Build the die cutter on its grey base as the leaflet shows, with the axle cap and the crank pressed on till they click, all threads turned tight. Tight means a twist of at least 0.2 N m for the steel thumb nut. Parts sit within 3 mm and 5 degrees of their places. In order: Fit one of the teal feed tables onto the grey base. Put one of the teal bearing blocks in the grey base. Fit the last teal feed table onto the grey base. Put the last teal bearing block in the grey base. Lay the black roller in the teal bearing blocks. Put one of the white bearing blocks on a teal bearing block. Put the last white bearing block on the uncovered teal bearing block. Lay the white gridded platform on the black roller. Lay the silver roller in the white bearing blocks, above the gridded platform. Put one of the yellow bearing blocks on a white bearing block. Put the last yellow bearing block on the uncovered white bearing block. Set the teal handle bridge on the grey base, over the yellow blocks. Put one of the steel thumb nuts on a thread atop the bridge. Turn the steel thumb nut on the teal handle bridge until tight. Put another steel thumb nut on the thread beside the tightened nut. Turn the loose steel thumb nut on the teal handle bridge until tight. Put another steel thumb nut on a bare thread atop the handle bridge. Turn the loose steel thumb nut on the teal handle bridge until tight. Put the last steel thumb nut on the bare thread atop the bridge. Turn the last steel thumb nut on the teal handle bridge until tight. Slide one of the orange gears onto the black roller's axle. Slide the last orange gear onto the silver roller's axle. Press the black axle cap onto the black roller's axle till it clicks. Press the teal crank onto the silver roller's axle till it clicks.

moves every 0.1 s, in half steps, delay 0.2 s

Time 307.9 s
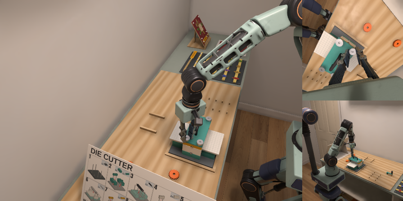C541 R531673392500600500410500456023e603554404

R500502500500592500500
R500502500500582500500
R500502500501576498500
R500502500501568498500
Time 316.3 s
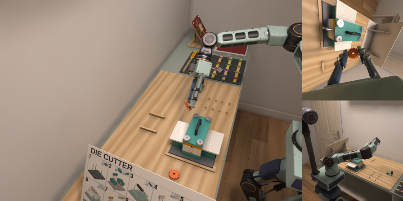C541 R543658428469571437518439423039e650602456

R553508536512472523500e546530501
R552514533512474523500
R547526530510474522500
R541540529510472522500
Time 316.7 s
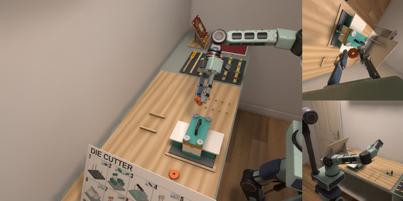C541 R555660436469571437543451424039e661609457

R531554523512472523500
R521560515512474523500
R512564507512474523500
R505566503512474523500e509558501
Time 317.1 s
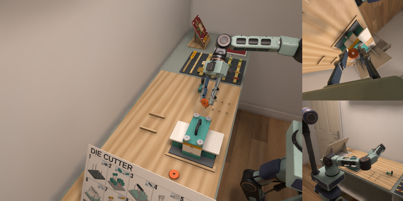C541 R562671441470571436566467432039e666619457

R502566501512474523500
R499564502512474523500
R497566501512474523500
R498564499512476523500
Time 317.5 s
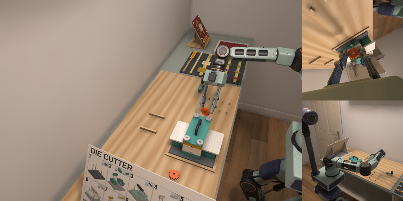C541 R563685441470571436583486445039e666631457

R495544488509484517500e500540496
R490526478506490510500
R490512478
R493504484
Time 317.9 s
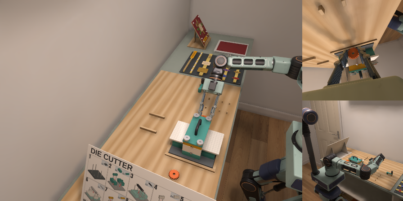C541 R561695439469571436590500457039e666639457

hold
hold
hold
R498500499
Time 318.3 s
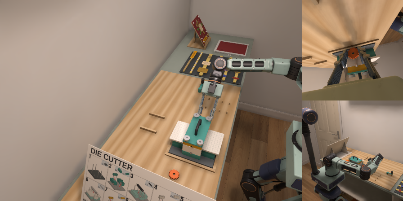C541 R560696437469571436590501457039e666640457

R498498496
R497498494
R495500492
R496500491
R495500488
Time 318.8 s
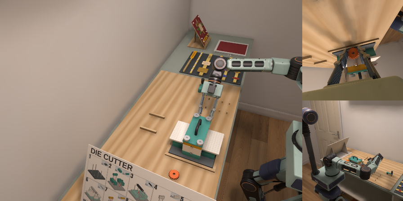C541 R560695436469571436590500457039e665639457

R492500486
R490500482
R492500479
R492498482
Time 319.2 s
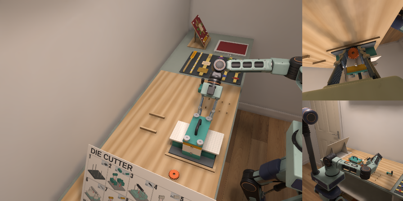C541 R558696433469571436590500457039e665639457

R495498488
hold
hold
hold
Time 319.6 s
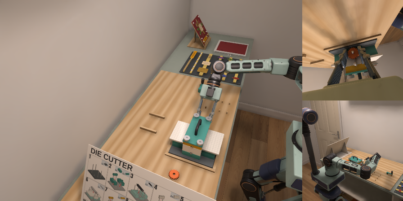C541 R557696430469571437590500457039e664639457

R500500500500500500510
hold
hold
hold
R507498516502498501500
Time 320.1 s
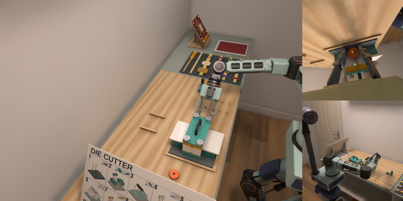C541 R557696430469571437590501457049e664639457

R518496541505496503500e514502496
R522474550514494508500
R519440539522490513500
R513414526529488517510
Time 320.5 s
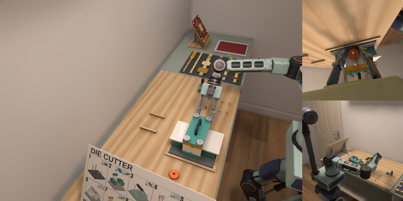C541 R559695436469572438591503459049e667638457

R506404510531486518500e526444495
R498402499530486516500e517442494
R491404488529486515500e508440495
R482412471529484515500e500442496
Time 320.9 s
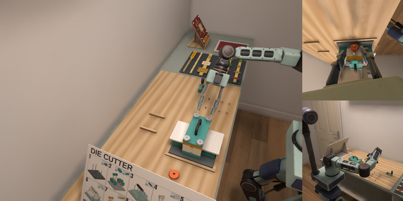C541 R562675440465580452593523470059e672624456

R471430450531484514500e488442497
R459454432531484514500e475446499
R453474419530484513500e462450501
R450490415531484511500e451448501
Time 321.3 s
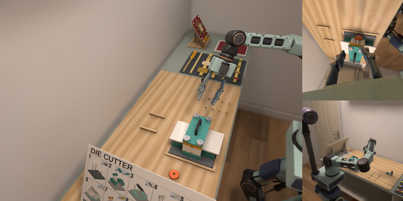C541 R557658432461586468592538489059e670611455

R450498415531484511500e441442498
R451500413530484508500e427438494
R450502415530484508500e413434486
R449502414533484508500e402428477
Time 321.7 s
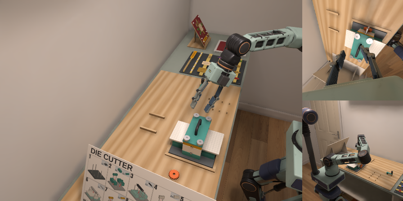C541 R546656414457589484589545510059e656598454

R450500415533484508500e393426465
R450498415531484507500e388428453
R450500412532484505500e382432437
R451502413532484505500e381440423
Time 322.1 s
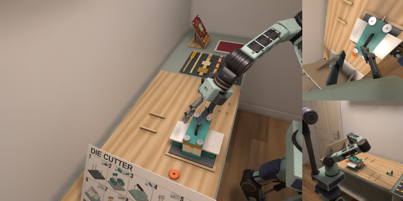C541 R534656395453589501584544532059e632581446

R450504415533484503500e381450414
R453520421533484503500e382466409
R457544428534484501500e381488407
R469566447532484500500e391510413
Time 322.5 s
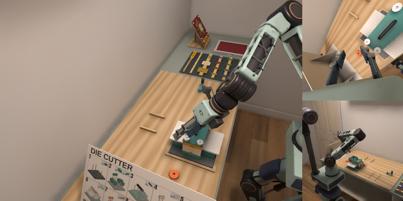C541 R523657376450585517578535552059e605570428

R483586469533484499500e402528426
R494596487533486499500e409544437
R499602497534486497500e414558440
R502596501533486496500e424562444
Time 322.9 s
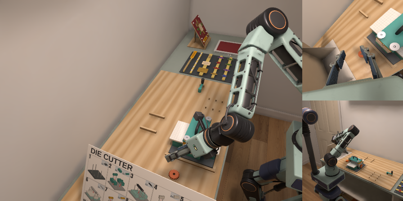C541 R517672366448579533571519568059e583575411

R502580501527490497500e440556453
R502554501517494498500
hold
R502504501501498498500
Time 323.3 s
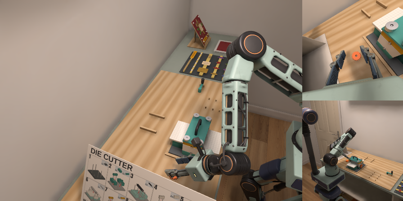C541 R517692366446571545565501576059e569587400

hold
hold
R502516501
R505532503
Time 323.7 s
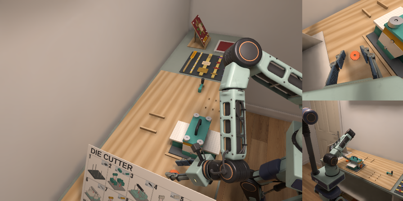C541 R517693366446570546564500577059e569587400

R503536502
R502528501500498500500
R501518498
R500510500
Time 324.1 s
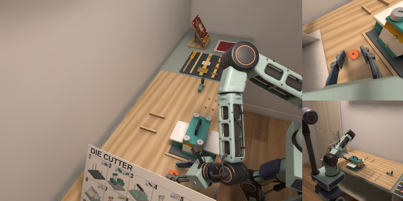C541 R518699367446570546564500577059e567592399

Re498510508
hold
hold
R500500500500500500460
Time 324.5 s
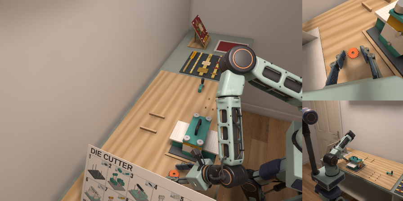C541 R518701367446571546564500577059e566593400

R500500500500500500460
R500500500500500500460
R500500500500500500460
R500500500500500500460
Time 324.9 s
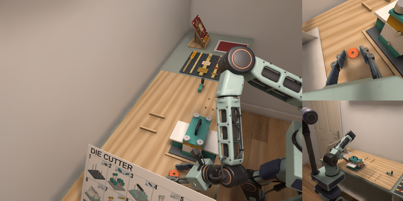C541 R518701367446571545564500577046e566593400

hold
hold
hold
R502476504490504501500
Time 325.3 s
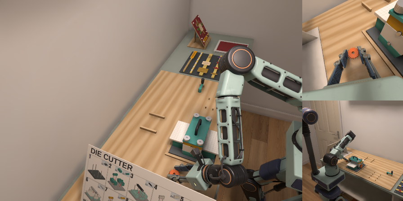C541 R518701367446571545564500577039e566593400

R506448510480508502500
R513430522473510503500
R518424529468512502500e588434580
R521420536467514501500e605436583
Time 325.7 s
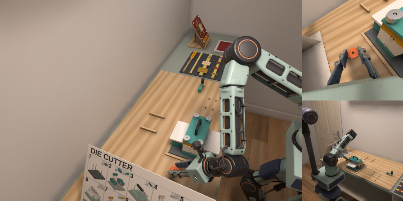C541 R519692369447575539567510573039e575584408

R522418538468514500500e613442576
R522420538468514500500e618452567
R520422537468516500500e620464561
R522420538466516499500e619480558
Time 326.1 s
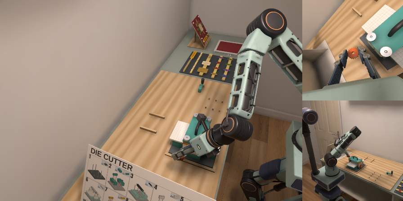C541 R524674377449583524574527561039e599572424

R522422541467516497500e613496557
R525430547467516497500e609514555
R529438554467516497500e605532555
R535450562468516495500e599548556
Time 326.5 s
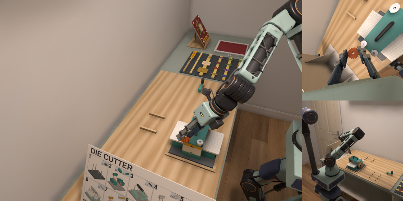C541 R529657386453588509581540543039e624570437

R539462572469516493500e595558551
R541478575469516493500e587564545
R543490576470516492500e580568538
R544498579468516491500
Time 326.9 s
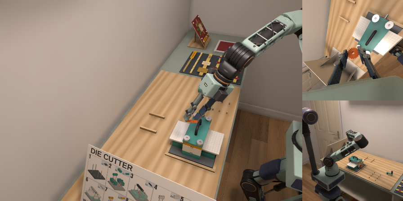C541 R538648400456589493587545523039e646582448

R544502579469516489500
R544502579469516489500
R544502579470518487500
R544504579470516487500e540548507
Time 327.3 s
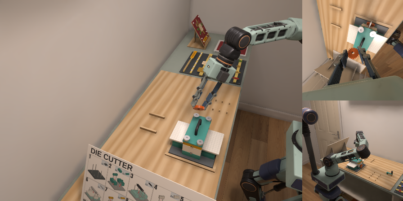C541 R548648418460589476591541501039e661596453

R545508578472516488500e531548507
R543526572471516485500
R536544561472516484500
R525564545472514484500
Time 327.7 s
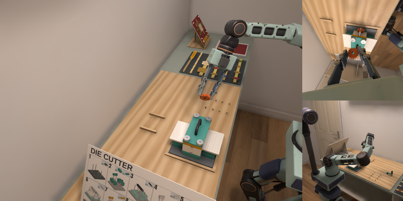C541 R558650435464585461593531481039e669607454

R515580530472514484500
R508588514473514482500e486558512
R502590504473514482500
R500588500475512483500
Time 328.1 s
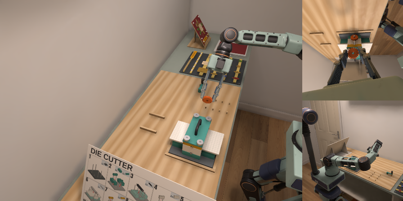C541 R562667442470578446593513466039e668618456

R498580496477512484500
R494556487484508488500
R490530478492504493500
R490512478498502496500
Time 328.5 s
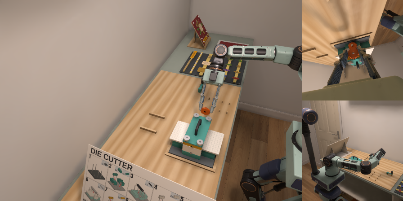C541 R562684440473571435591496458039e663628458

R493504484
Re503506499
hold
R500498500
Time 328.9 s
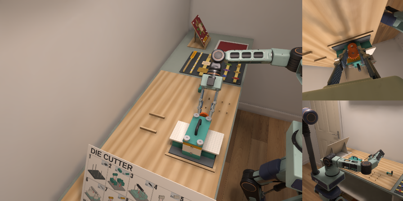C541 R560685437474571434590494457039e662629458

hold
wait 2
R500500500502500504500
R501500498505500508500
R501500498504500509500
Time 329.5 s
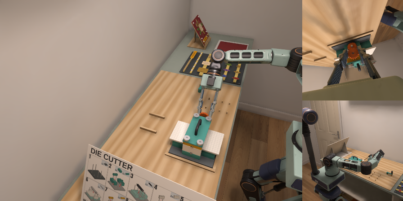C541 R560685437473571435590495457039e663629458

R499500497502500508500
R499500495
R497500494
R497500494e503504499
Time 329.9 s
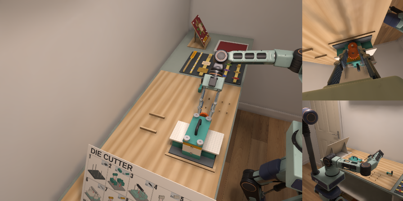C541 R560685436469571436590501457039e666630457

R497500494e503504499
R498498492e503502499
R496498491502500501500e500500500
R492500486e500500500
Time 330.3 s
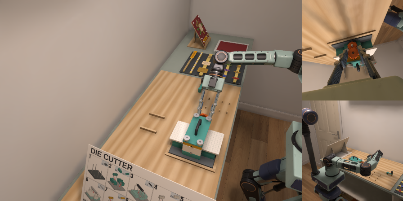C541 R559685435469571436590501457039e665630457

R491500483e497500501
R491500481e497502501
R492500482
R495500488
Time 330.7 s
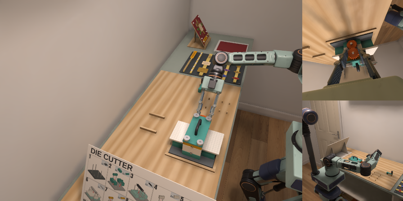C541 R557685431469571437590501457039e665630458

hold
hold
R500500500498500499510
hold
R500500500500500500500
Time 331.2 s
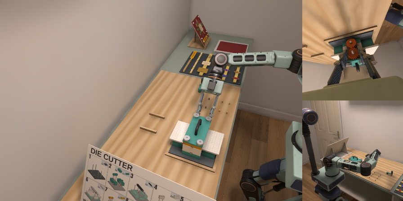C541 R557685430469571437590501457039e664631458

hold
R501500505502500501500
R512496528505498503500
R521486547509498505500
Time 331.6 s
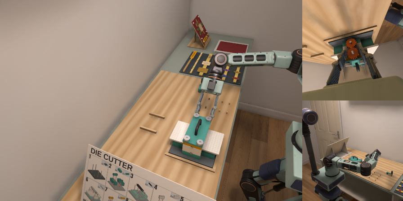C541 R557685430469571437590501457050e665630458

R515450537516494512500
R505414515524490514487e523446493
R498398492529490515500e517436491
R491396481528490516500e513432489
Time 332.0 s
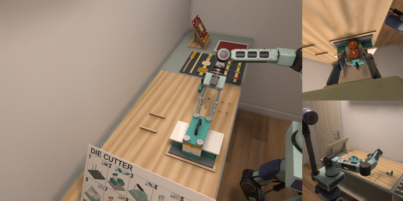C541 R560677437466575442591511461050e669623456

R488394477528488516500e506436490
R488398477527488514500
R489412480523490511500
R491428483517492510500
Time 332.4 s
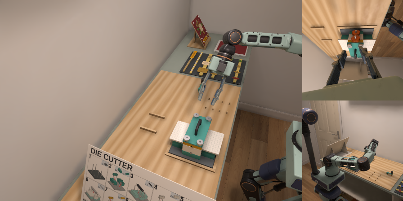C541 R558654433462582457592529473047e671608454

R495460492509494508500
R498488499
hold
R500502500498500499500
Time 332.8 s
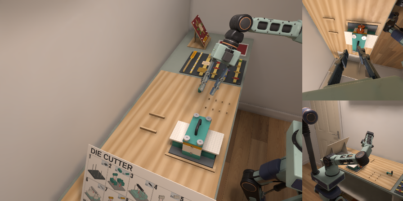C541 R557642430459584465591537482037e671602452

R500500500
Re506464485
Re510424467
Re508410458
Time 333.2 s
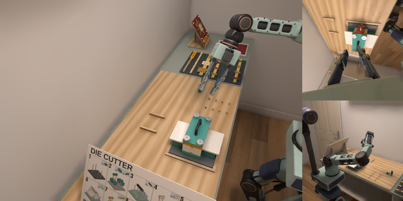C541 R556642430459584464591537482037e671599451

R500500500e501412454
Re496416451
Re490420450
R500500500e484424449
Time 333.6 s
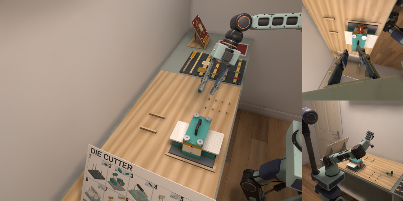C541 R556642430459584464591536482037e672580441

Re478428447
Re473434447
R500500500e469440447
Re464444446
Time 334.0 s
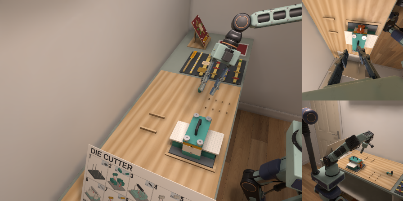C541 R557642430459584464591537482037e667564430

R498500499e462448447
Re457454447
Re455458446
Re455464450
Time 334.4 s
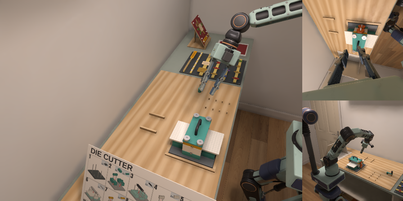C541 R556642430459584465591537482037e659553418

Re454468452
Re455474455
Re455478457
R500500500e466486471
